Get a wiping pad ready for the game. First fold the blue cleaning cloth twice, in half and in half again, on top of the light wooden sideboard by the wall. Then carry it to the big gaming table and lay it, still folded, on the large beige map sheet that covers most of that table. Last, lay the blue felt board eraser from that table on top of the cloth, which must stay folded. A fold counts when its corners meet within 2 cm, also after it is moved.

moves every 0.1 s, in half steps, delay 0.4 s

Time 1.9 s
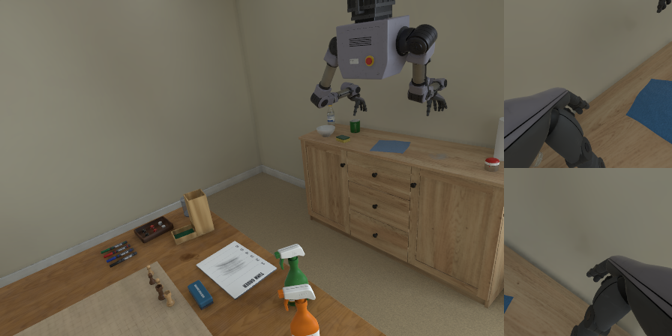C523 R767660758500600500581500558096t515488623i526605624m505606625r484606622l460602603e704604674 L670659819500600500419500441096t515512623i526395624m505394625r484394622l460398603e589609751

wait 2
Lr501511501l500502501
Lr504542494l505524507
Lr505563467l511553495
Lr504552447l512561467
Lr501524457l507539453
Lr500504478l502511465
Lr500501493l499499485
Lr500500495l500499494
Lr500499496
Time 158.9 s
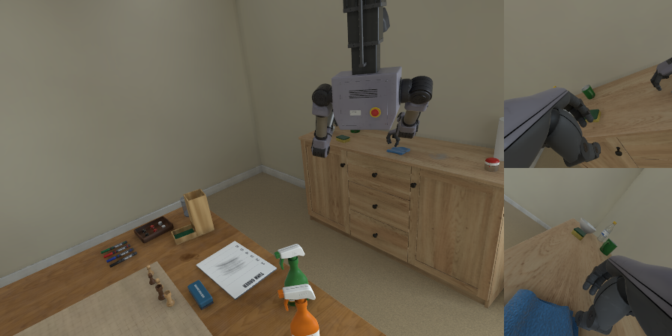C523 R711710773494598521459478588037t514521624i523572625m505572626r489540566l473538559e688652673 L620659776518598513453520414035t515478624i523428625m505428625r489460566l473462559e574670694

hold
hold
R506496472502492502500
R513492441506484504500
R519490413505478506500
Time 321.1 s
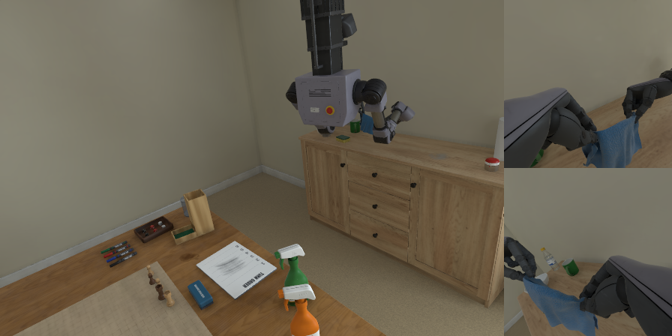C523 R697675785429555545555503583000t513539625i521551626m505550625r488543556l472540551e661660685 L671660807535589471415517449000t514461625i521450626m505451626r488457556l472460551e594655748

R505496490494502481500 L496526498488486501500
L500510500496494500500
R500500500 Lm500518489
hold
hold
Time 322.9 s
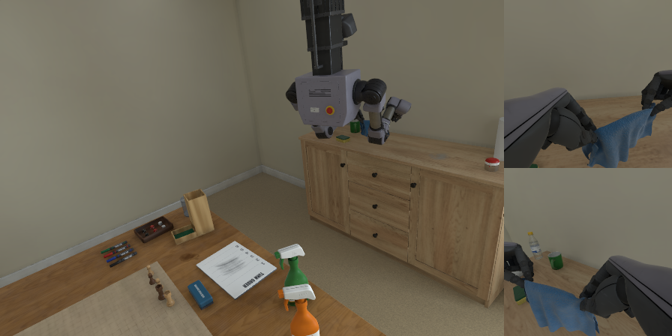C523 R701672780451577540558495581000t513539625i521551626m505550625r488543556l472540551e654660688 L670672805544581462430504429000t515461625i521450626m505451626r488457556l472460551e590660742

R467540457470500518500 L465540463474498522500
R471542459468498519500 L467542465472500522500
R478542470470498518500 L474544474474502522500
R495548492479498506500 L490550495489502517500
R511552511489496493500 L509554513503504512500
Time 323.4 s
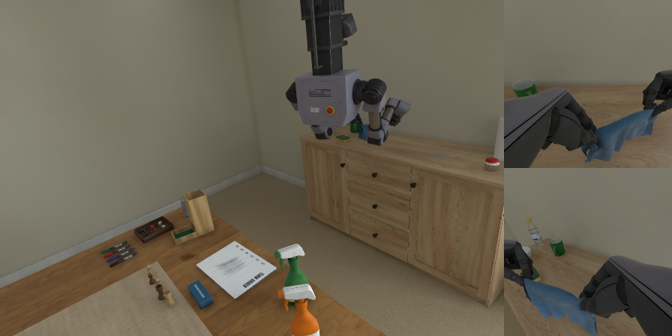C523 R696678774444578529557511581000t513539625i521551626m505550625r488543556l472540551e653661687 L665677800536580452431488429000t515461625i521450626m505451627r488457556l472460551e589661741

R524550528495496488500 L524550528511504507500
R531546537499496486500 L531546537514502503500
R533542539501498486500 L533542541514502501500
R533542539503498486500 L533540539514502499500
R533540539503498486500 L533538539514502499500
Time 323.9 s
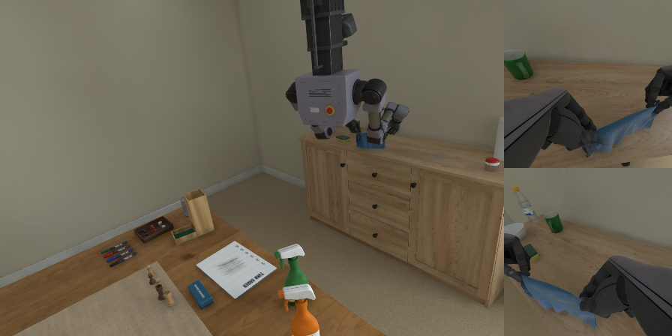C523 R693692769438578511554532578000t513539625i521551626m505550625r488543556l472540551e653660688 L661692796521578441433467433000t515461625i521449626m505451627r488457556l472460551e589660742

R533538539503498486500 L533538539514502499500
R533534539505500488500 L531536539512500497500
R531532535505500490500 L529532537510500497500
R527530532505500490500 L527530534510500497500
R526524528505500492500 L524524530508500497500
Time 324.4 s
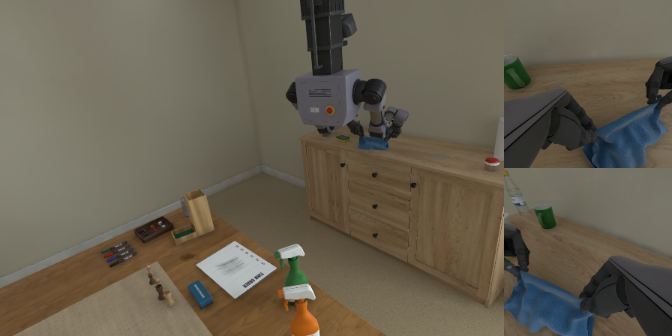C523 R702704780447584510555525580000t513539625i521551626m505550625r488543556l472540551e659654695 L670703806519584449432474431000t515461625i521449626m505451627r488457556l472460551e594654749

R517514517 L515514517
R508504505502502498500 L505504508504498498500
hold
hold
L500498500500500500500
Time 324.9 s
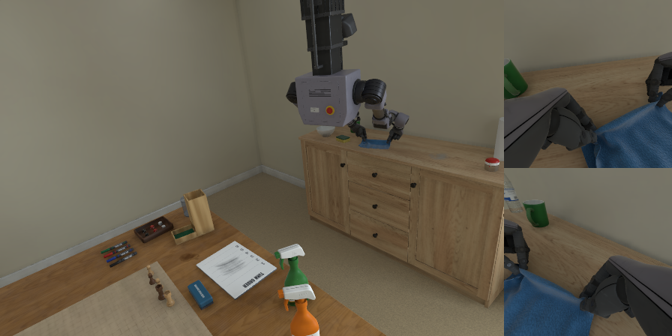C523 R709711788453587512556519581000t513539625i521551626m505550625r488543556l472540551e667644703 L677711815521587456431481430000t515461625i521449626m505451627r488457556l472460551e600644758

Rt506536482 Lt505464482m500517489
R500500500t504525489i499488495m500492494r500499502l500499502 Lt503475489i499510496m500509493r500501502l500501502
Rt502504496i501505500m500506498r500498506l500499504 Lt501496496i500496499m500494497r500501505l501502505
Rt502489499i501514500m500515500r500499507l500499506 L500500502t500511499i501487500m500483499r500502509l500501505
Rt502485500i501516500m500517501r500500507l500500506 Lt500515499i502484499m500484499r500502508l500501505
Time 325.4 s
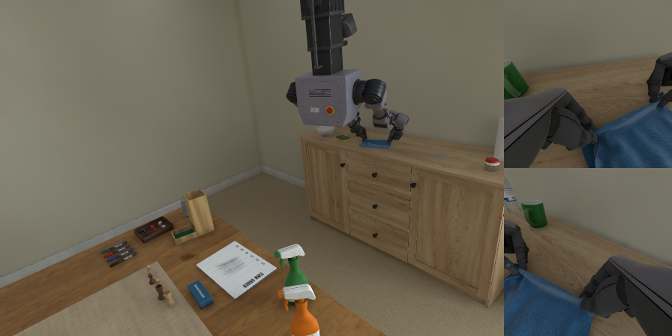C523 R709712789454588513557518580000t513539625i521551626m505550625r488543556l472540551e667643704 L677711816522588457431482430000t515461625i521449626m505451627r488457556l472460551e601643759

Rt501484501i501515499m500514501r500499505l500499504 Lt500516501i501485499m500485501r500501505l500501504
Rt500493500i501506499m500505500l500499503 Lt500507501i501493500m500495501r500500502l500501503
Ri500501500 Lt500501500i500499500m500499500r500500501
R502498500 L500498500t499500500i500500501m500499500
R508484503502500498500t499496500i500503500m500503500 L500484506500500498500t500504500i500496500m500496500
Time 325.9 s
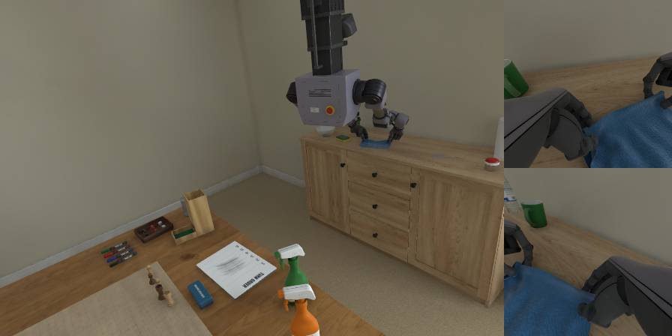C523 R709712789454588513557518580021t515530624i522565626m505566625r489541564l473539557e667643704 L677712816522588457431482430020t515471624i522436625m505435625r489460565l473462557e601643759

R514468503506500499500t500498501i500502500m500502501 L499468512502500494500t500502500i500498500m500498500
R515458493508500497500t500495501i500505500m500505501 L491456513504500494500t500504500i500496500m500496500
R512454479508500495500t500496500i500504500m500504500 L477454508506500495500t500504500i500496500m500497500
R509446463511500491500 L461444505511500491500
R508436452511500489500 L450436502513500489500t500502500i500498500
